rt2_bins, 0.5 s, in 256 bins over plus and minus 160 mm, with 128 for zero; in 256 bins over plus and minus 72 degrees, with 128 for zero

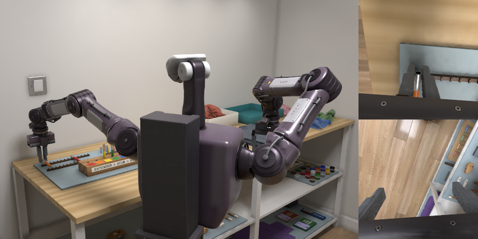R 490 -149 141, 0 0 -100, 0 100 0, 110. L 247 827 37, 0 1 -100, 89 -45 0, 11. Base. Camera -923 -394 621, 88 40 -24, 41 -91 0

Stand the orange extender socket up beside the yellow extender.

0 128 128 128 128 128 128 0 142 123 169 140 96 100 255 128 128 128
